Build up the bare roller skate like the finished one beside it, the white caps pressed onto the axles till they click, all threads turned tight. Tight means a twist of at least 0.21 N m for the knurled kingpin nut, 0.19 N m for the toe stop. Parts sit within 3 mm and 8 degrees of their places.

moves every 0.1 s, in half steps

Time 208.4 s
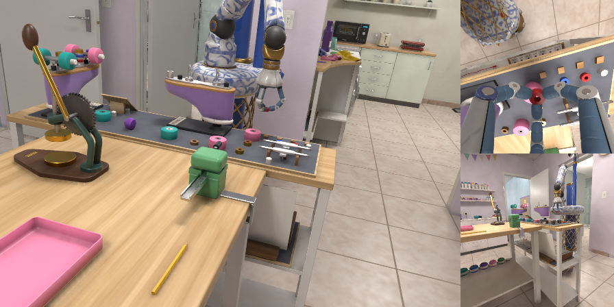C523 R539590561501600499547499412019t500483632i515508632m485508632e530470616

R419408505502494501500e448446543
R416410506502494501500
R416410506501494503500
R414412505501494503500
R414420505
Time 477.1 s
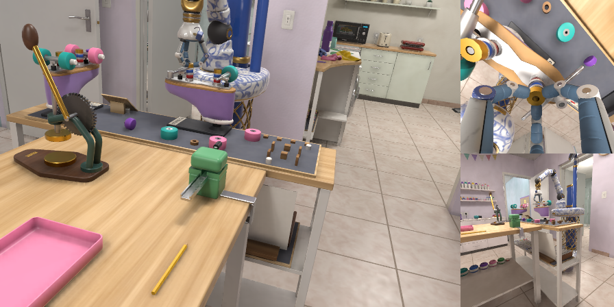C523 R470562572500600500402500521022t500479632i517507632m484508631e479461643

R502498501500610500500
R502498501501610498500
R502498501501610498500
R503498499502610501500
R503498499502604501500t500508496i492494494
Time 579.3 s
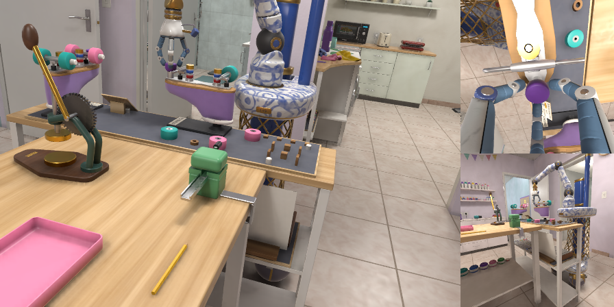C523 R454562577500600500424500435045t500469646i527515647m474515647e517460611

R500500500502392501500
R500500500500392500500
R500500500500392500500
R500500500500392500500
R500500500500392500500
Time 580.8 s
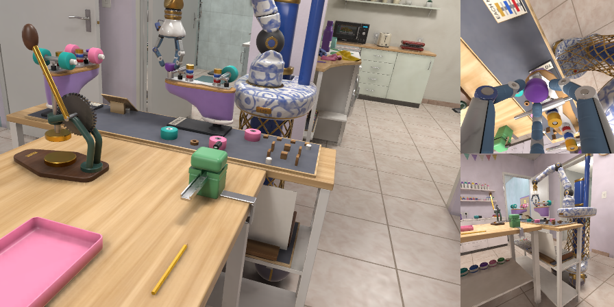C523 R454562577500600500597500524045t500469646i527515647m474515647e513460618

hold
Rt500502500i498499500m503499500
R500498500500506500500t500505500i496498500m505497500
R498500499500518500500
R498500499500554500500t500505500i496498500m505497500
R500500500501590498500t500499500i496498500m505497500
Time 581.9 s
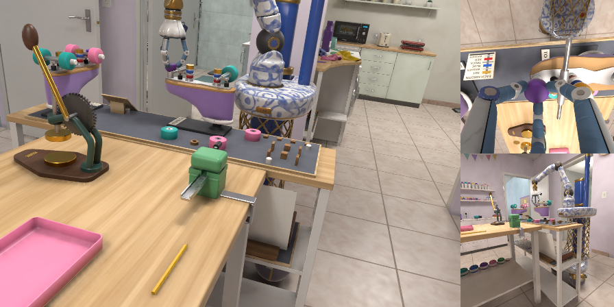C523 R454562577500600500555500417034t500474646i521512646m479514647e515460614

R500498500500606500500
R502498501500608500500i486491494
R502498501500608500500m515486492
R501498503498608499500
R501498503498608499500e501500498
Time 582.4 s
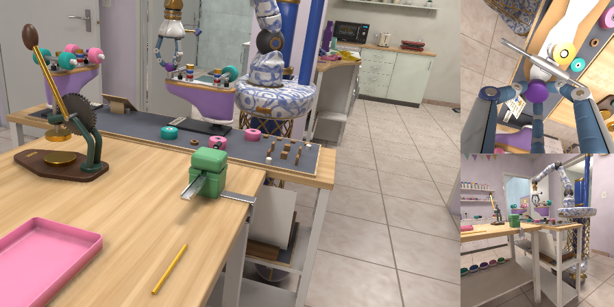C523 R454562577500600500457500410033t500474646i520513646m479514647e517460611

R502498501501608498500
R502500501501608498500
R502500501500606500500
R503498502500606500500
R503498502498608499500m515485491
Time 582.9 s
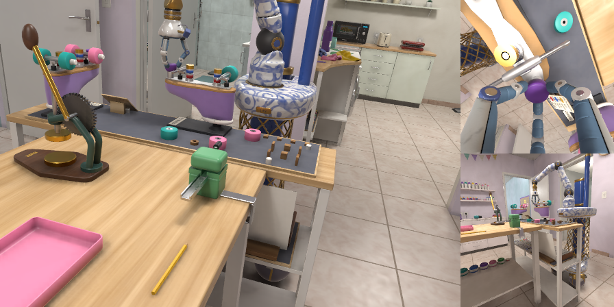C523 R454562577500600500400500491033t500475646i521513646m479514647e517460609

R503500502498608499500
R503500502501608498500
R503498499501608498500
R504498500500606500500i486491493m514484492
R504500500500606500500
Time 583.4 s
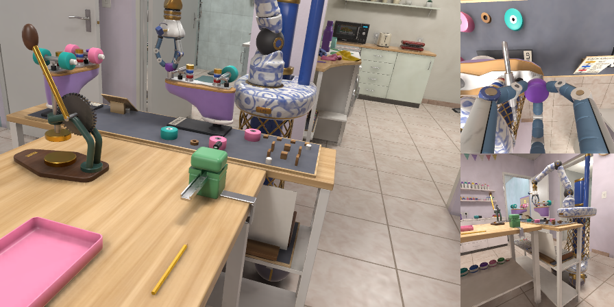C523 R454562577500600500441500581033t500474646i521512646m480513646e519460606

R503500499498608499500
R503498499498608499500e501500498
R504498498501608498500
R502500497501606498500
R502500497500606500500
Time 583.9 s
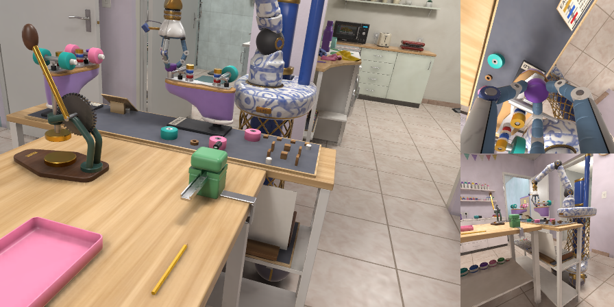C523 R454562577500600500540500592033t500474646i521512646m479513647e519460604

R502498497500600500500
R501498498500562500500
Ri487492493m513484491
R501500498500502500500
hold
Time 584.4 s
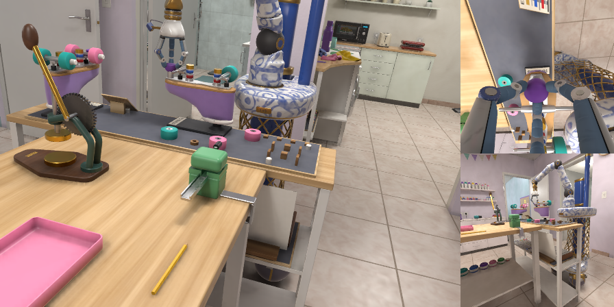C523 R454562577500600500578500563033t500473647i520512646m479512647e520460603

Rt500511496i491494496m511490494
R499498497t500504499i497498499m504496499
Rt500499500i501500500m499500500
Ri501500500m499500500
Rt500498500i501501500m498500500
Rt500498500i501501500m498501500
Rt500497500i502501500m497501500
Rt500499500
hold
Ri502501500m498501500
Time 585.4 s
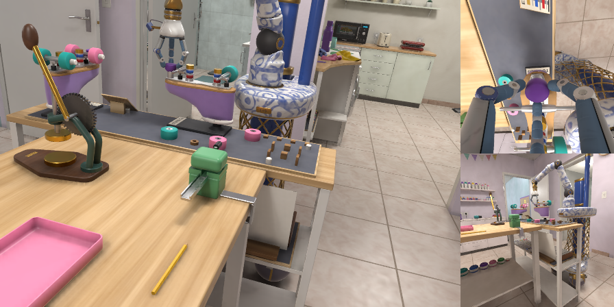C523 R454562577500600500578500563043t500470647i525515647m474515647e520460603

hold
Rt500499500
R500500500500494500500
R500500500500456500500
R500500500500414500500
R500500500500398500500
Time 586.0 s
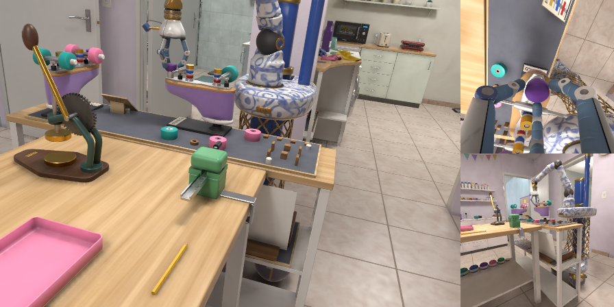C523 R454562577500600500543500590045t500469647i526515647m474515647e520460604

R500500500500396500500
R500498500499396502500
R500498500499394502500
R500500500500394500500
R500500500500396500500
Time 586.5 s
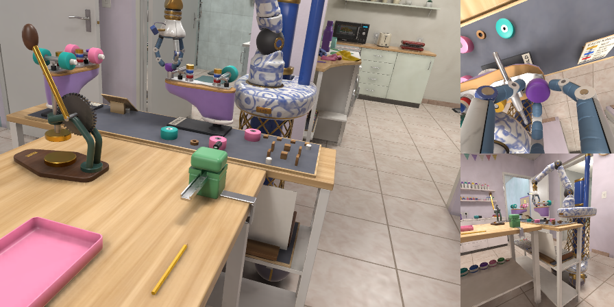C523 R454562577500600500446500584045t500469647i526515647m474515647e519460606

R500500500500396500500
R500498500500396500500e494500515
R500498500500396500500
R499500502500394500500
R500500500500394500500
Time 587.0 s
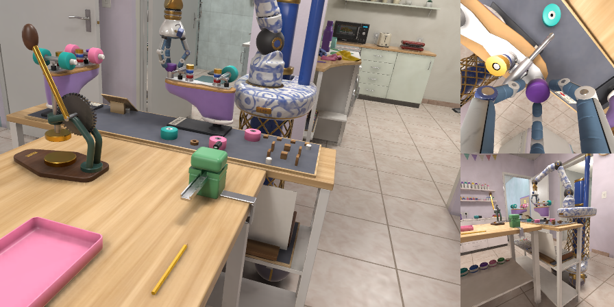C523 R454562577500600500400500499045t500469647i526515647m474515647e517460609

R500500500500396500500
R500500500500396500500
R500500500500396500500
R500500500500396500500
R500500500500394500500
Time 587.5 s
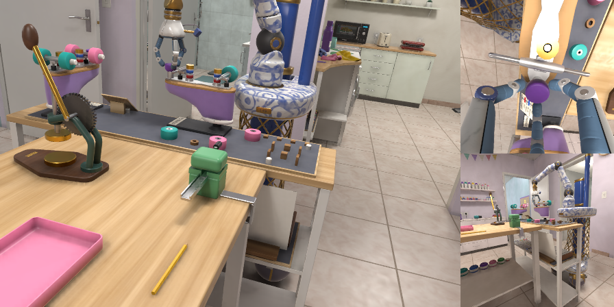C523 R454562577500600500447500415045t500469647i526515647m474515647e516460611

R500500500500394500500
R500500500499396502500
R500500500499396502500
R500498500500396500500
R500498500500394500500
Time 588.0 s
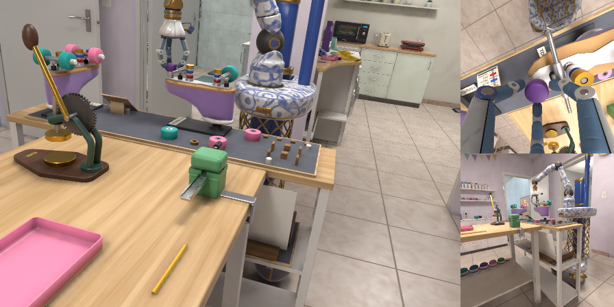C523 R454562577500600500544500410045t500469647i526515647m474515647e515460613

R500500500500402500500e492502514
R500500500500440500500
R500500500
hold
hold
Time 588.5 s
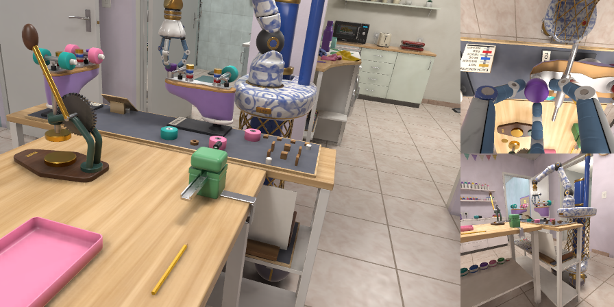C523 R454562577500600500574500432045t500469647i526515647m474515647e514460615

R500500500500506500500t500503500i498498500m504498500
R500500500500516500500t500506500i496497500m506497500
R500500500500548500500
R500500500500580500500t500506500i496498500m506497499
R500500500500594500500t500500499i495498500m501499499
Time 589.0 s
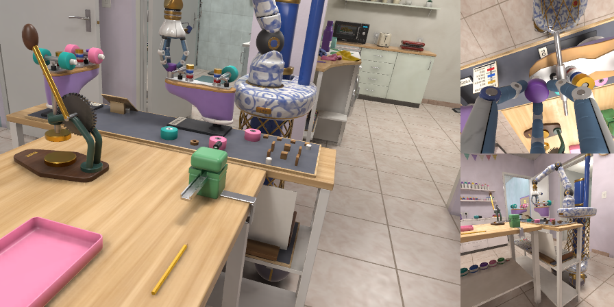C523 R454562577500600500537500407036t500474647i523513647m478514648e515460614

R500500500500598500500t500506498i494497498m507495497
R502500501501598498500t500514494i484491492m517488491
R499500502501596498500t500523490i475486485m527482484
R499500502500596500500t500524488i473485483m529481481
R502498501500594500500t500523489
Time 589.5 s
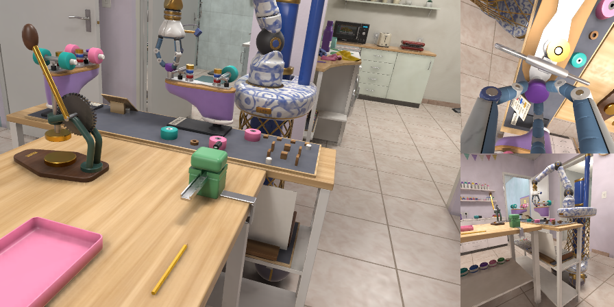C523 R454562577500600500447500415032t500476646i521512646m480514647e516460611

R502498501500582500500m527480482
R502498501500568500500
R502498501500562500500
R502498501498562499500
R502498501498562499500
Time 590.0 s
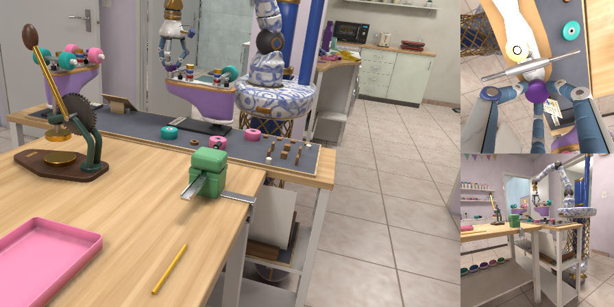C523 R454562577500600500406500465032t500476646i521512646m480514647e517460609

R502498501500560500500
R502498501501560498500
R502498501501562498500m526479482
R502498501500562500500
R502498501500560500500e501498503
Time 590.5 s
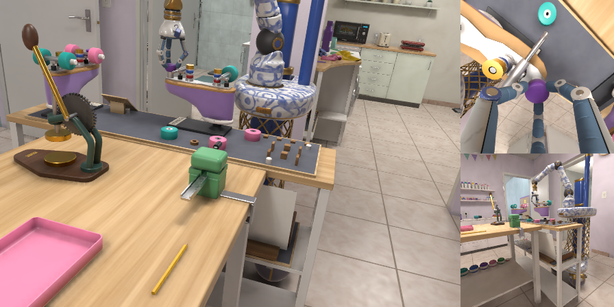C523 R454562577500600500403500523032t500476646i521512646m480514647e518460608

R502498501500560500500
R502498501500562500500
R503498502498562499500
R503498502498560499500
R502498501500560500500i472486483m525478482
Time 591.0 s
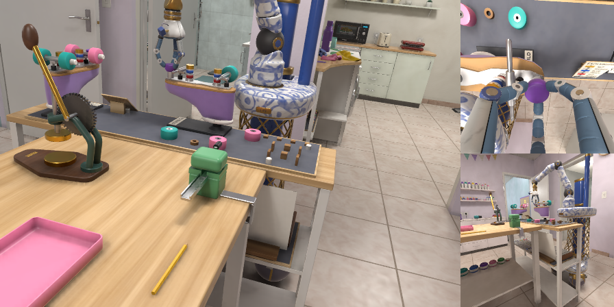C523 R454562577500600500432500573032t500475646i521511646m480514646e518460607

R503496499500560500500
R503496499500562500500
R504498500500562500500
R504498500500560500500
R503496499499560497500
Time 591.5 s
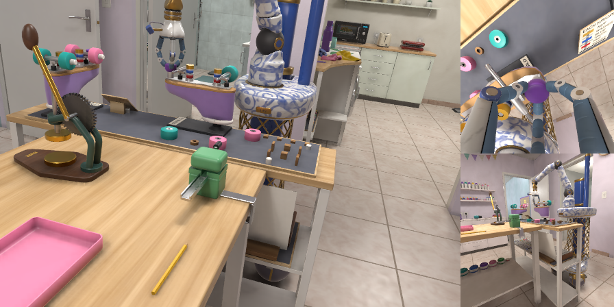C523 R454562577500600500484500599032t500475646i521512646m480514646e519460606

R503496499498562499500
R503496499500562500500
R503496499500560500500
R503496499500560500500
R503496499500560500500
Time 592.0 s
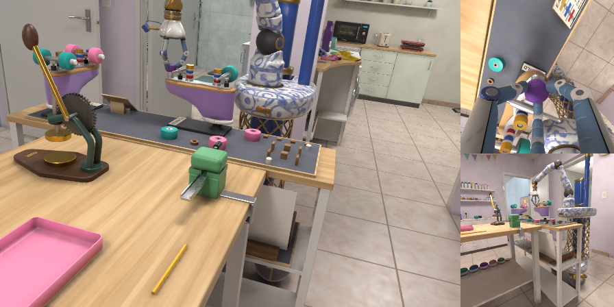C523 R454562577500600500542500591032t500475646i521512646m480513646e520460604

R503496499500562500500
R503496499500562500500
R503496499498556499500
R501496498498534499500
R501496498500512500500i473487483m525478482
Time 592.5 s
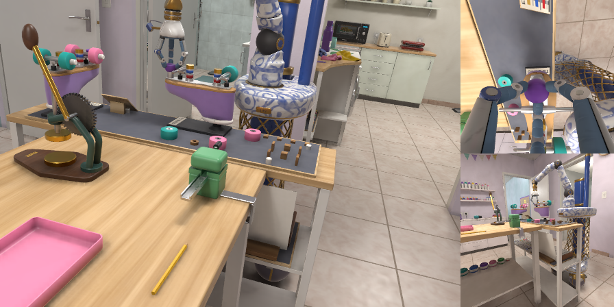C523 R454562577500600500578500563032t500475646i521511646m480513646e520460603

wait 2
Rt500517493i479490489m520485489
Rt500506498i492496497m507494497
Rt500499500i501500500m499500500
Rt500499500i501501500m499500500
R501498498t500499500i501501500m498501500
Rt500498499i501501499
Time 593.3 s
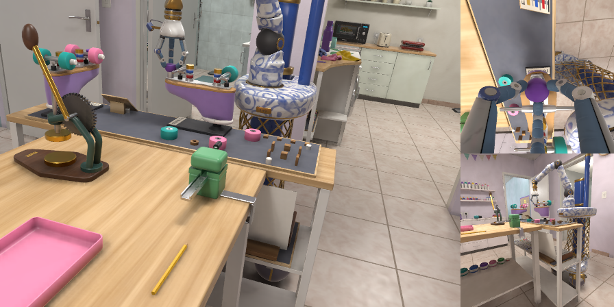C523 R454562577500600500578500563038t500473647i524513647m478515647e520460603

Rt500496499i502501499m497501499
Ri502502499
Rt500499500m498501500
Ri501501500m498501500
Ri501501501
Rm498500500
R500500500500492500500t500499500
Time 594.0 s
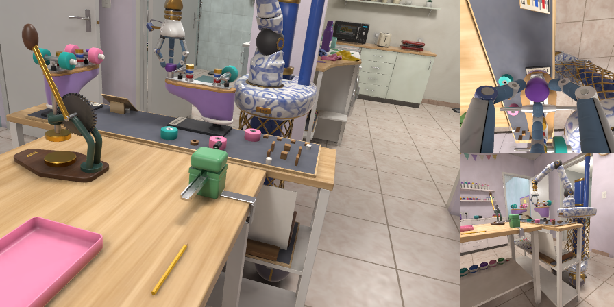C523 R454562577500600500578500563044t500470646i526515646m474516646e520460603

R500500500500456500500e496500511
R500500500500416500500
R499498502500400500500
R500498500500396500500
R500500500500396500500
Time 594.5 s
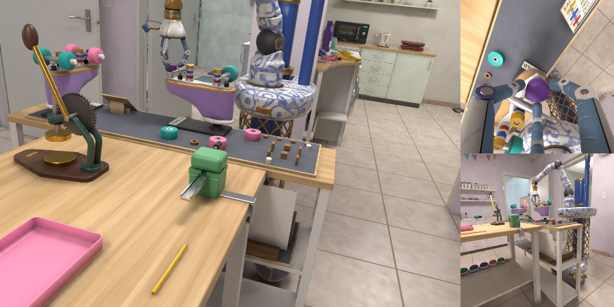C523 R454562577500600500515500599045t500469646i526515647m473515646e519460605

R500500500499396502500
R500500500499396502500
R502498501500404500500
R500498500500442500500
R500500500500482500500
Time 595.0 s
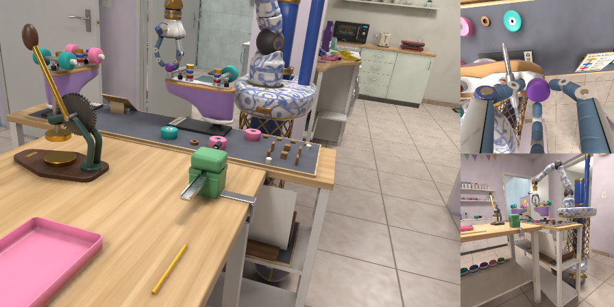C523 R454562577500600500436500577045t500469646i526515647m473515646e519460607

R500500500
R500500500500500500500
hold
R500500500500502500500t500502500i498499500m502499500
R500498500500512500500t500504500i496498500m504498500
R500498500500520500500
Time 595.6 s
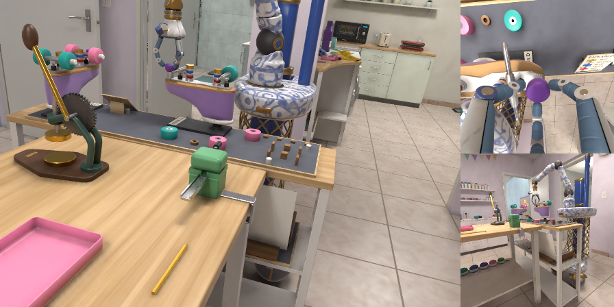C523 R454562577500600500438500578042t500471646i525514647m475515646e519460607

R500500500500518500500t500504500i496498500m504498500
R500500500500510500500t500504500i499500500m504497500
R500500500500508500500t500504501m504497500
R500500500500508500500t500501501m499500500
R500500500500508500500t500506498i488494496m509494496
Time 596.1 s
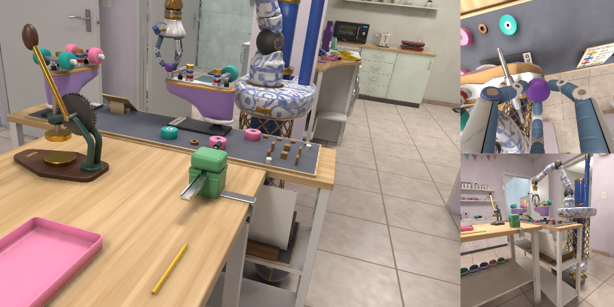C523 R454562577500600500447500585036t500475647i524514647m478513647e519460607

R500500500500508500500t500512494i481489491m517490491
R500500500500508500500t500515493i478488489m521487489
R500500500500508500500t500516493i478488489m521487489
R500500500500508500500t500517491i475487486m522486487
R500500500500508500500t500520490i472487484m524484485
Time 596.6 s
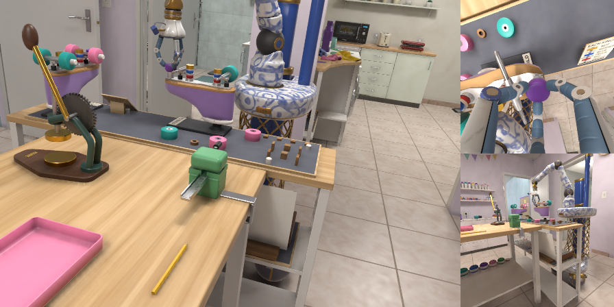C523 R454562577500600500454500589033t500476646i523511646m480513646e519460606

R500498500500508500500i471486483m525483484
R500498500500508500500t500520490i471487483
R500498500500508500500
R500498500500508500500
R500498500500508500500
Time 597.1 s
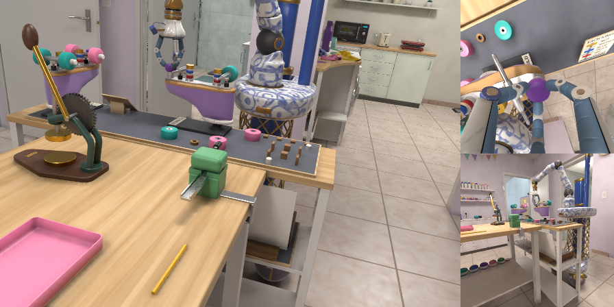C523 R454562577500600500460500592032t500477646i523511646m480513646e519460606

R500498500500508500500i470488484
R500498500500510500500
R500498500500510500500
Ri470489483m524482484
R500498500500504500500
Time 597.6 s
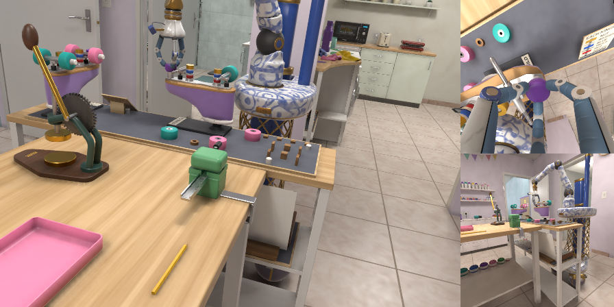C523 R454562577500600500466500594032t500477646i523511646m481513646e519460606

R500498500500504500500
R500498500500504500500
R500498500500504500500i469490483m523481484
R500498500498504499500
R500498500498506499500
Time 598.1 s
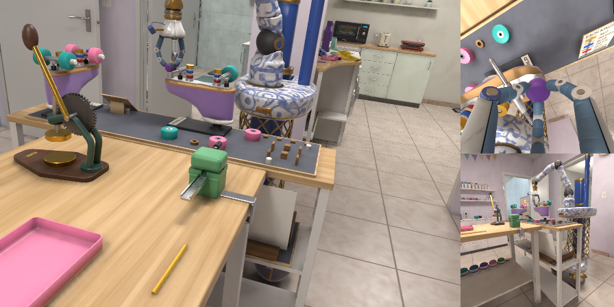C523 R454562577500600500469500595032t500477646i523511646m480513646e519460606

R500498500500508500500
R500498500500510500500
R500498500500510500500
R500498500500510500500
R500498500500510500500
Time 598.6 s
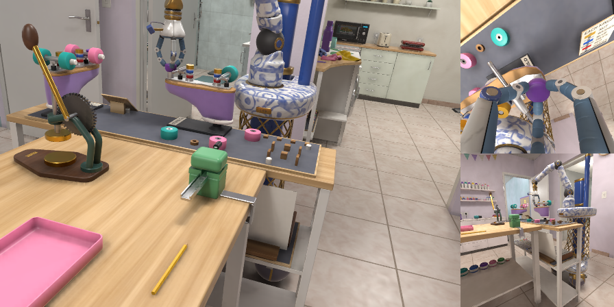C523 R454562577500600500476500597032t500477646i523511646m480513646e519460606

R500498500500508500500i468491483m523480484
R500498500500510500500
R500498500500510500500
R500498500500510500500
R500498500500510500500
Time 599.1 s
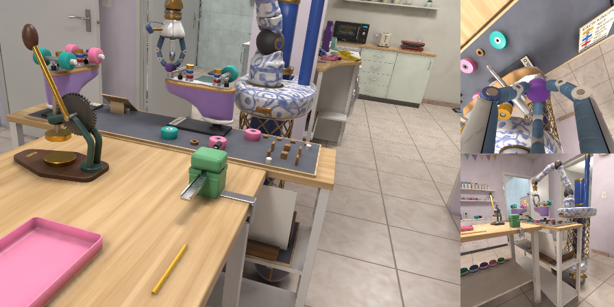C523 R454562577500600500483500599032t500477646i523511646m480513646e519460606

R500498500500510500500
R500498500498510499500
R500498500498510499500i468492483m522479484
R500498500500510500500
R500498500500510500500
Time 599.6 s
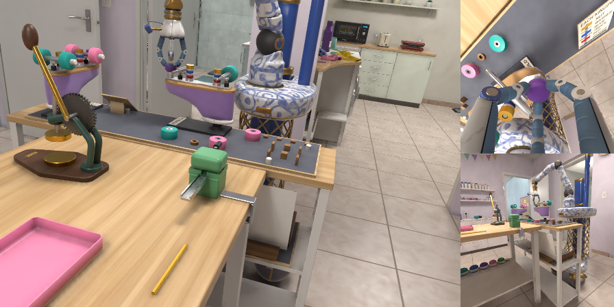C523 R454562577500600500490500600032t500477646i523511646m480513646e519460605

R500498500500510500500
R500498500500510500500
R500498500500510500500
R500498500500510500500t501520490i467493483m522478484
R500500500500498500500
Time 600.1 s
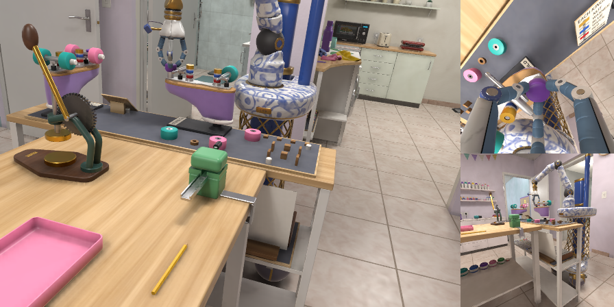C523 R454562577500600500497500600032t500477645i523511646m480514646e519460605

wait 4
Rt500512495i481493492m515488492
Rt500502499i496499499m503497499
Rt500499500i500501500m499500500
Rt500499500i501501500m499500500
R500500500t500498500i501502500m498500500
Rt500498500i501502500m498501500
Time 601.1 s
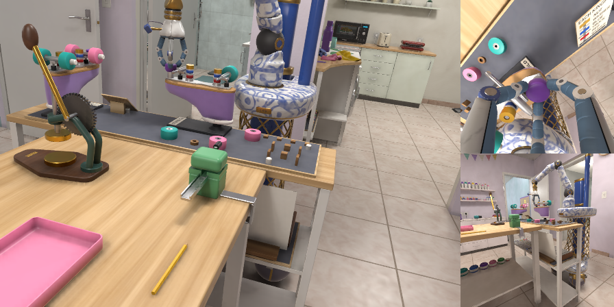C523 R454562577500600500495500600037t500474646i525512647m478515646e519460605

Rt500492500i506505500m492503500
Rt500487501i510507500m488506500
Rt500482501i514509500m484508500
Rt500485500i512508500m487507500
Rt500491500
